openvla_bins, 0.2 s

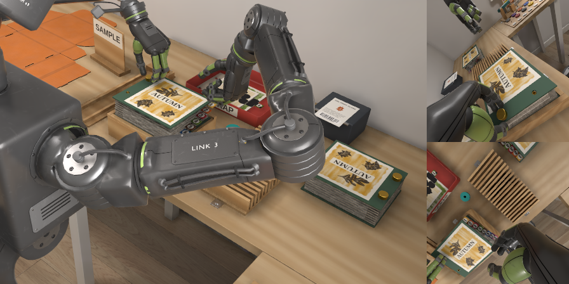R -14 -129 1154, -78 2 63, 32 87 37, 21, tips 15 29 124, 24 64 125, 6 65 125, -10 40 66, -21 39 60. L -166 -176 1369, -7 78 62, -77 -44 46, 27, tips 15 -27 124, 24 -69 125, 6 -69 125, -10 -41 60, -22 -40 54. Base. Camera 1632, 7 -78 -62

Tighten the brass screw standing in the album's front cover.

128 128 128 128 128 128 54 128 128 128 128 128 128 128 128 128 128 128 128 128 128 128 127 128 127 134 74 84 71 128 128 128 128 129 128 128 128 128 128 130 131 129 128 131 128 128 128
